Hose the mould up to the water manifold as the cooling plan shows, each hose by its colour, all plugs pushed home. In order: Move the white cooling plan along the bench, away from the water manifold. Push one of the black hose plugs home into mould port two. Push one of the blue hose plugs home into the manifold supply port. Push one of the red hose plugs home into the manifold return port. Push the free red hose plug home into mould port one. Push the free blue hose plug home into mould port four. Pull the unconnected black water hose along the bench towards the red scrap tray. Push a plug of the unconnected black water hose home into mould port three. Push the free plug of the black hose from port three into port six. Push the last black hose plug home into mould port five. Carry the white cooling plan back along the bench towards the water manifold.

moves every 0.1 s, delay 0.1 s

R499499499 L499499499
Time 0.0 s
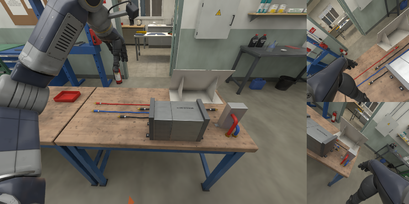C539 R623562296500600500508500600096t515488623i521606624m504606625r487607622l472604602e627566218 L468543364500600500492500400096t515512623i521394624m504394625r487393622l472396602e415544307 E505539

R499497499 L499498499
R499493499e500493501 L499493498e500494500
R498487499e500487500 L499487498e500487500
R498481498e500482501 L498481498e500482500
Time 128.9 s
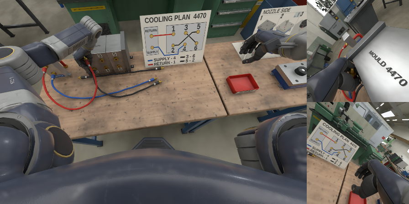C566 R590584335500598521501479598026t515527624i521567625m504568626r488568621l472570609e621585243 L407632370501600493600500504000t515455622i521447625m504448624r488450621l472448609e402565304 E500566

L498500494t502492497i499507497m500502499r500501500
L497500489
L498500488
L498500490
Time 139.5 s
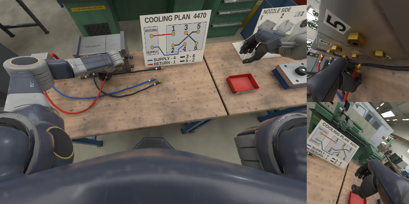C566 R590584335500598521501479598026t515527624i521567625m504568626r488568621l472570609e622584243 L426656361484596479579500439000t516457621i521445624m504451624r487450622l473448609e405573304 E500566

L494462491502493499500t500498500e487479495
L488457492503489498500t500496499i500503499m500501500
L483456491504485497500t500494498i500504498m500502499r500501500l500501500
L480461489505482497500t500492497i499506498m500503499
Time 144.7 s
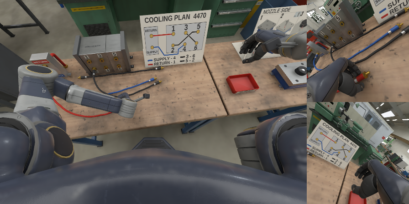C566 R590584335500598521501479598026t515527624i521567625m504568626r488568621l472570609e621585243 L464661317500600500550500413026t515474624i521432626m504433625r488432622l472430609e406580302 E500566

L500499499
L500495499
L499489499
L498482499e495490501
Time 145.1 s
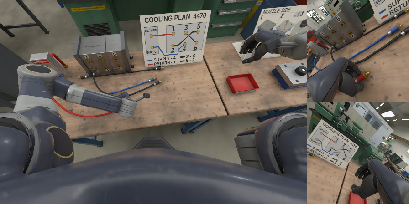C566 R590584335500598521501479598026t515527624i521567625m504568626r488568621l472570609e621585243 L464659317500600500550500413026t515474624i521432626m504433625r488432622l472430609e406580302 E500566

L497478498e495486502
L495478497
L494480496
L495485496
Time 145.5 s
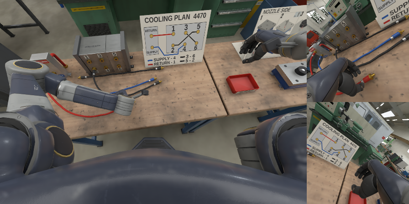C566 R590584335500598521501479598026t515527624i521567625m504568626r488568621l472570609e621585243 L462650316500600500550500413026t515474624i521432626m504433625r488432622l472430609e403575303 E500566

L496491497
L498495498
L499498499
hold
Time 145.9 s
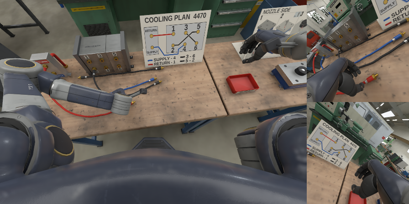C566 R590584335500598521501479598026t515527624i521567625m504568626r488568621l472570609e622585243 L461647315500600500550500413026t515474624i521432626m504433625r488432622l472430609e401573302 E500566

hold
hold
L501507500
L502514501500501500500
L504520502500502499500e507506503
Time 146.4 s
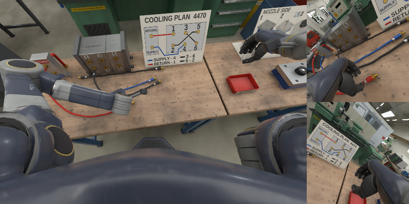C566 R590584335500598521501479598026t515527624i521567625m504568626r488568621l472570609e621585243 L461649316500600500550500413026t515474624i521432626m504433625r488432622l472430609e402573302 E500566

L504524502500502499500
L502523501
L500518500
L500513499
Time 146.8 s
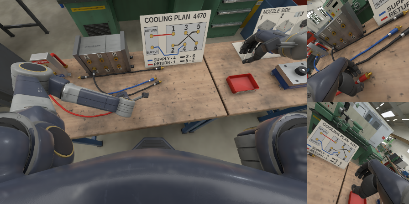C566 R590584335500598521501479598026t515527624i521567625m504568626r488568621l472570609e621585243 L463659317501600500548499412026t515474624i521432626m504433625r488432622l472430609e404577302 E500566

L500508499
L499504499
hold
Lm500499500
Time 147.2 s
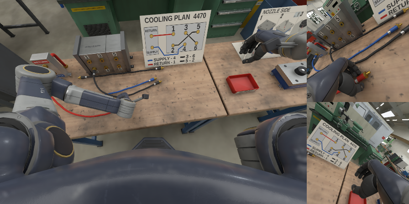C566 R590584335500598521501479598026t515527624i521567625m504568626r488568621l472570609e621585244 L463661317501600500548500412026t515474624i521433625m504433625r488432622l472430609e405579302 E500566

Li501500500
hold
L499502498
L500501499t500496500i500503500m500504500r500505500l500504500
Li500504500r500506500l500505500
Lt500495500i500504500m500505500r500506500l500505500
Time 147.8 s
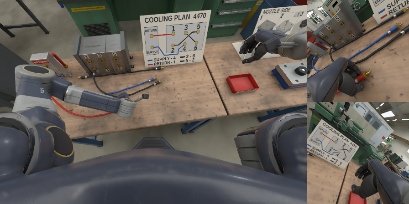C566 R590584335500598521501479598026t515527624i521567625m504568626r488568621l472570609e621585243 L463661317501600500548500412023t515473624i521434625m504435625r488435622l472432609e405579302 E500566

L499501498t500495500i500505500m500505500r500506500l500505500
Lt500495500i500505500m500505500r500506500l500505500
Lt500495500i500505500m500505500r500506499l500505500
Lt500499500i500506500m500501500r500506499l501505500
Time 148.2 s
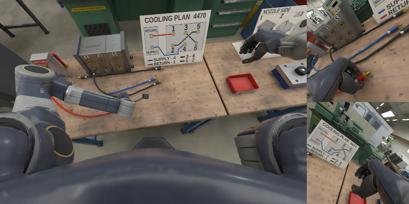C566 R590584335500598521501479598026t515527624i521567625m504568626r488568621l472570609e621585243 L463661317501600500548500412016t515469625i521437626m504440625r488442622l472438609e405579302 E500566

Lt500493498i500504499m500502499r500503499l501504500
Lt501483495i499509497m500505498r500503500l500504500
Lt502475491i499512495m500507497
Lt502474490i499514495
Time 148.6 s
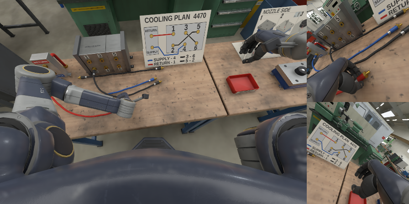C566 R590584335500598521501479598026t515527624i521567625m504568626r488568621l472570609e621585243 L463661317501600500548500412012t516468625i521439626m504442625r487445622l472444609e405579302 E500566

hold
Lt502475491
hold
L499500498
L499493498
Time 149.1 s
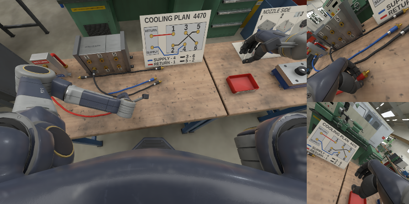C566 R590584335500598521501479598026t515527624i521567625m504568626r488568621l472570609e621585243 L463661317501600500548500412011t516467625i521439626m503442625r487445623l472445609e405579302 E500566

L498485499e498489503
L496475501500499500500
L493467503500498500500
L486460508500496500500e484475494
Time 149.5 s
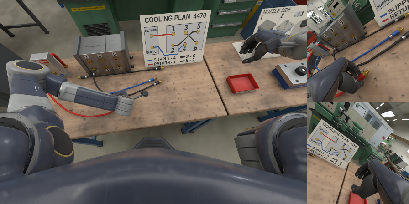C566 R590584335500598521501479598026t515527624i521567625m504568626r488568621l472570609e621584243 L462653317501600500549500413011t516467625i521439626m503442625r487445623l472445609e403575302 E500566

L478457513500493501500e478470490
L469457517500489501500e475468484
L462462521499486500500e475470478
L455476526499481501500e479481478
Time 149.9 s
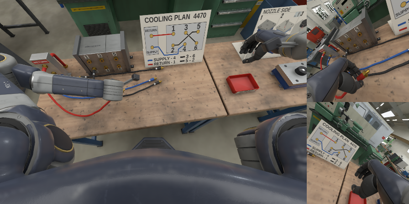C566 R590584335500598521501479598026t515527624i521567625m504568626r488568621l472570609e621584243 L453637323500600500557500418011t516467625i521439626m503442625r487444623l472445609e394563298 E500566

L451489529500476501500e485490482
L452497528500473501500e490497488
L455499526499473501500e497502495
L459500524499473501500e500503500
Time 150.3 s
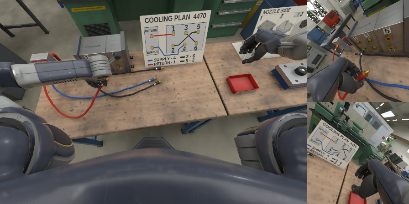C566 R590584335500598521501479598026t515527624i521567625m504568626r488568621l472570609e622585243 L431630337499600498584500446011t516467625i521439626m503442625r487445623l472445609e387558290 E500566

L462500522500474501500
L466499519500476501500
L471500516499478501500
L477500513499482501500
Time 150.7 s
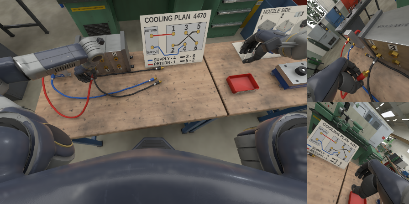C566 R590584335500598521501479598026t515527624i521567625m504568626r488568621l472570609e622584243 L417630345499600497597500478011t516467625i521439626m503442625r487445623l472445609e387560290 E500566

L482500510500486500500
L488499506500490500500
L492499503500493501500e503498504
L496499501
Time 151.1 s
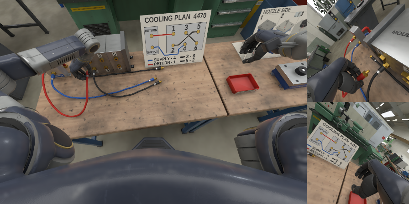C566 R590584335500598521501479598026t515527624i521567625m504568626r488568621l472570609e622584243 L409630350500600496600500500011t516467625i521439626m503442625r487445623l472445609e389562292 E500566

L498500500
hold
hold
L500500503500499500500
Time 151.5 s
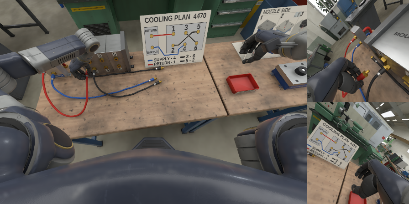C566 R590584335500598521501479598026t515527624i521567625m504568626r488568621l472570609e622585243 L407631351500600496600501503011t516467625i521439626m503442625r487445623l472445609e390561292 E500566

L499501508
L499501513499499499500
L499502515499499499500
L499502515
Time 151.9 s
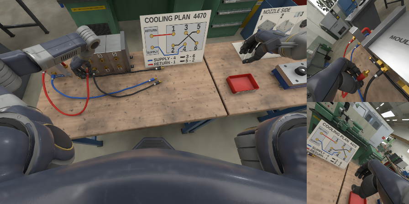C566 R590584335500598521501479598026t515527624i521567625m504568626r488568621l472570609e622585243 L407631355500600495600500505011t516467625i521439626m503442625r487445623l472445609e392562295 E500566

L498501513500499500500
L498500510
L498500508
L499499507
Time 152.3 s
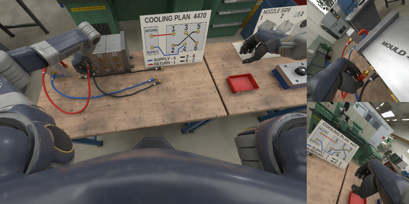C566 R590584335500598521501479598026t515527624i521567625m504568626r488568621l472570609e622585243 L407632361501600494600500506011t516467625i521439626m503442625r487445623l472445609e395563298 E500566

L499499506
L499499505
L499499505e505497505
L499499505
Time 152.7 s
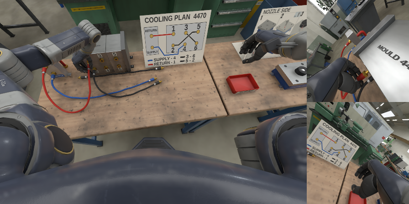C566 R590584335500598521501479598026t515527624i521567625m504568626r488568621l472570609e622585243 L406632364501600494600500505011t516467625i521439626m503442625r487445623l472445609e397563300 E500566

L499499505
hold
hold
hold
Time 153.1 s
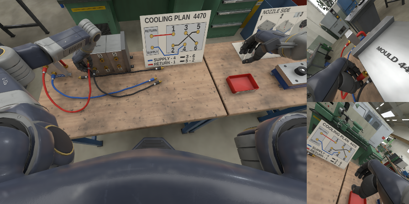C566 R590584335500598521501479598026t515527624i521567625m504568626r488568621l472570609e621585244 L406632365501600494600500506011t515467625i521439626m503442625r487445623l472445609e398563302 E500566

L500499504t503471488i499517494m501509497r500503499
L500499506502500500500t503470487
L500499507i499518493m501509496
L500498507r501504499l500501500
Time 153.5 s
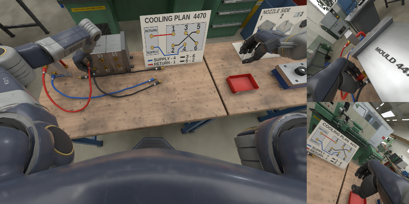C566 R590584335500598521501479598026t515527624i521567625m504568626r488568621l472570609e621585244 L406632366501600494600500506011t515466624i520438626m503442626r487444623l472445609e399563302 E500566

L500498507501501500500
hold
hold
L499498508t504468486i500520492m501510495
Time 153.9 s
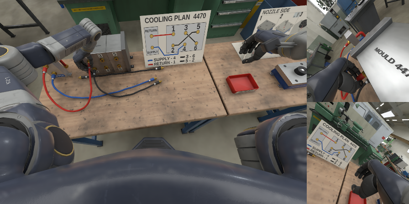C566 R590584336500598521501479598026t515527624i521567625m504568626r488568621l472570609e621585244 L406632367501600494600500506011t515466624i520438626m503442626r487445623l472446609e400563304 E500566

L498498511
L499498512
L499498512t504467485
L499498511m502511495
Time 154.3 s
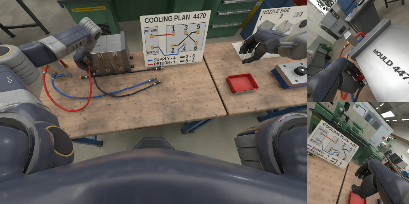C566 R590584336500598521501479598026t515527624i521567625m504568626r488568621l472570609e621585245 L406632369501600493600500506011t514466624i520439626m503442626r487445623l472446609e401563305 E500566

L500498511r501507497
hold
hold
L500499508
L500499505
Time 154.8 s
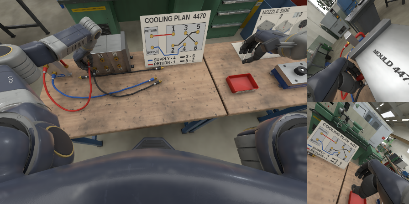C566 R590584336500598521501479598026t515527624i521567625m504568626r488568621l472570609e621585245 L406632369501600493600500506011t514466624i520439626m503441626r486445623l472446609e401563306 E500566

L500499500
L500499495
L501499495
L501499496
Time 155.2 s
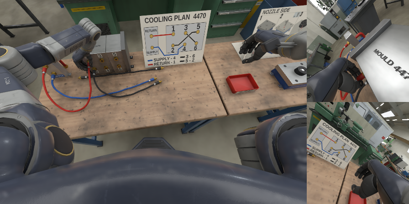C566 R590584335500598521501479598026t515527624i521567625m504568626r488568621l472570609e622585243 L406632367501600495600500505011t515466625i520439626m504442626r487446623l472446609e399563302 E500566

hold
hold
Lt503468486i500520493
L500500498t502476491i500514495m500506497r501501498l500496501
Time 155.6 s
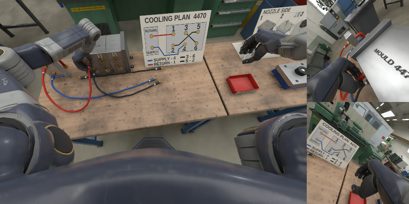C566 R590584335500598521501479598026t515527624i521567625m504568626r488568621l472570609e622585242 L406632366501600495600500505011t516466625i520439626m504442626r487446623l472446609e398563301 E500566

L500499498t500493497i500503498m500497498r500493499l499491501
L500498498t499506499i499495499m500491499r501491499l500489500
L500492496t498508500i500495499m500491500r500489499l500493499e499493500
L501484495t498508501i500495500r500492500l501492499
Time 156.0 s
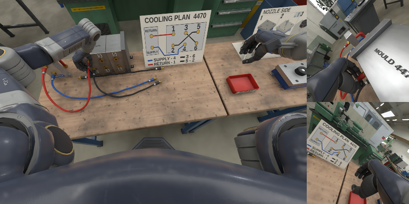C566 R590584335500598521501479598026t515527624i521567625m504568626r488568621l472570609e621585243 L406632366501600495600499505013t517466624i521437626m504439625r487442622l472440610e398563301 E500566

L507478494500503500500t499504500i500497500m500498500
L517478494500507500500t500501500i500499500
L533489494501513500500i500501500e503492504
L548502495501518500500e509499508
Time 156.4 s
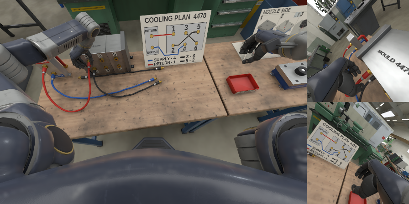C566 R590584335500598521501479598026t515527624i521567625m504568626r488568621l472570609e622585243 L410624364500600495600500500027t515474624i521432625m504432625r487432622l473430609e397558300 E500566

L556511496501522500500t500499500e513506511
L560516497501524499500e518508514
L561519496500524499500e521511515
L560518496501524500500e524508516
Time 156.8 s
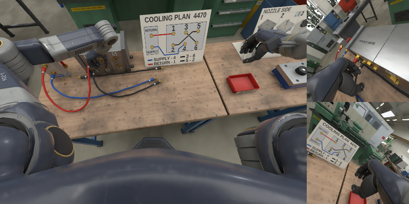C566 R590584335500598521501479598026t515527624i521567625m504568626r488568621l472570609e622584243 L433627363499600497595500469026t515474624i521433625m504432625r487432622l473430609e402559305 E500566

L559519495501524500500e526508516
L560518496501524499500e528509515
L560518496501524498500e528511513
L559518496501524499500e530511512
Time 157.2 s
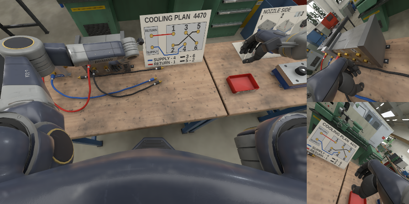C566 R590584335500598521501479598026t515527624i521567625m504568626r488568621l472570609e621584243 L459636361498600498578500437026t515474624i521433625m504432625r487432622l473430609e413563312 E500566

L554517496501522499500e531509511
L548515497501519499500e526507508
L539512497501516499500e523506506
L531509497501513499500
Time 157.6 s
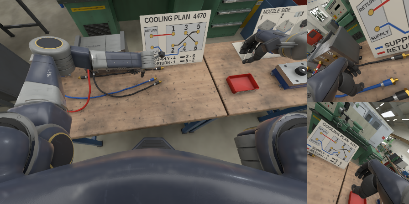C566 R590584335500598521501479598026t515527624i521567625m504568626r488568621l472570609e621585243 L481642360499600499556500417026t515474624i521433625m504432625r487432622l473430609e426567316 E500566

L521506498501509499500
L513504498500506499500
L506502498500503499500
L501500499
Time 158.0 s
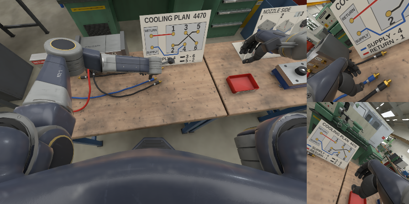C566 R590584335500598521501479598026t515527624i521567625m504568626r488568621l472570609e621585243 L493646360499600500540500409026t515474624i521433625m504432625r487432622l473430609e432569317 E500566

hold
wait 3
L498499499
hold
hold
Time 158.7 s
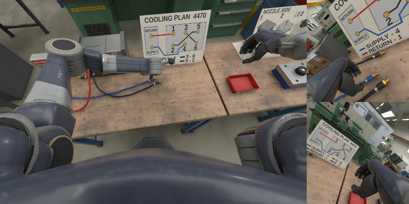C566 R590584335500598521501479598026t515527624i521567625m504568626r488568621l472570609e621585243 L494647359500600500539500408026t515474624i521433625m504432625r487432622l473430609e432569317 E500566

hold
L501506501
L503514503
L504520504e511510500
L505523503e514510500
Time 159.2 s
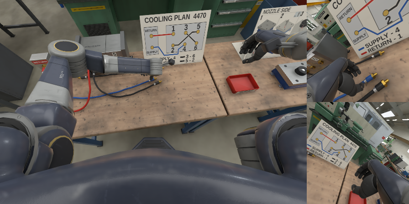C566 R590584335500598521501479598026t515527624i521567625m504568626r488568621l472570609e621585243 L495650360500600500539500408026t515474624i521433625m504432625r487432622l473430609e434571317 E500566

L503522502
L501518500
L499513499
L499508499
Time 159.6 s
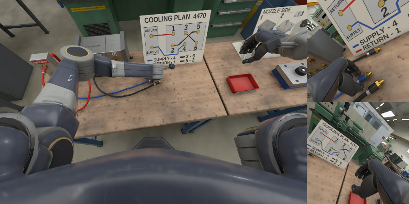C566 R590584335500598521501479598026t515527624i521567625m504568626r488568621l472570609e621585243 L497659362500600500539500408026t515474624i521433625m504432625r487432622l473430609e438576317 E500566

L499504499
hold
hold
hold
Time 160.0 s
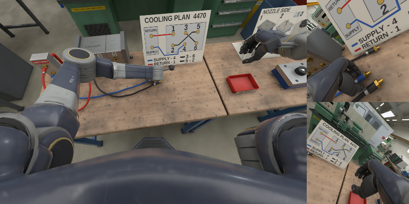C566 R590584335500598521501479598026t515527624i521567625m504568626r488568621l472570609e621585243 L497661362500600500539500408026t515474624i521433625m504432625r487432622l473430609e438577317 E500566

L499501499t501500500
Lt501496500i500503500m500504500r500504500l500504500
Lt500495500i500504500r500505500
L499500498i500505500m500505500r500505500l500505500
Lt500494500i500505500m500505500r500505500l500504500
